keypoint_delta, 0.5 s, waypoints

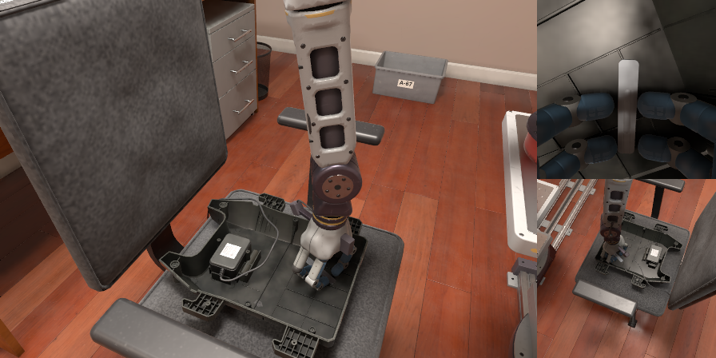R 103 616 487, 0 100 0, 74 0 67, 16, tips 19 -16 131, 18 16 130, -18 16 131, -18 -16 130. Base. Camera 1085, 0 61 79, 100 1 0

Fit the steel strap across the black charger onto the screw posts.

R500500500510501509491501491t500506499i500494500m500493500r500507500 B500500500
